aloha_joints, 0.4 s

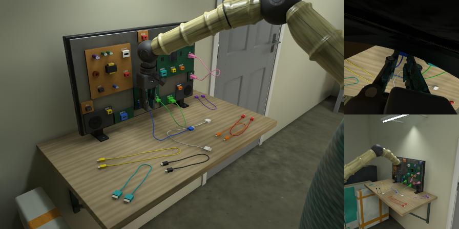R joints 126 -1 31 70 -31 -59 29, 906 36 115, 9 0 -100, 11 -99 1, 22. Torso joints 550. Camera 14 575 589, 71 -54 -45, -60 -80 1
[2.203, -0.013, 0.548, 1.220, -0.533, -1.031, 0.498, 0.19, 0.550]

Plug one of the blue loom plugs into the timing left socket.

[2.219, -0.002, 0.555, 1.259, -0.555, -0.999, 0.521, 0.00, 0.550]
